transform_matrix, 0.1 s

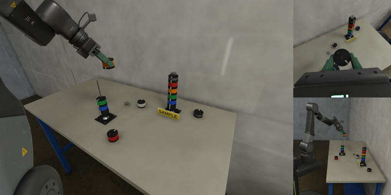R 553 -89 335, 28 -58 -76, -89 -45 1, 49. Camera -37 -194 481, 87 -8 -49, -11 -99 -4
matrix: 0.346 -0.895 0.282 0.553 -0.682 -0.446 -0.580 -0.089 0.645 0.009 -0.764 0.335; gripper: 0.049

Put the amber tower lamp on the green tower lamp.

matrix: 0.247 -0.948 0.199 0.585 -0.726 -0.317 -0.610 -0.049 0.642 0.007 -0.767 0.319; gripper: 0.039
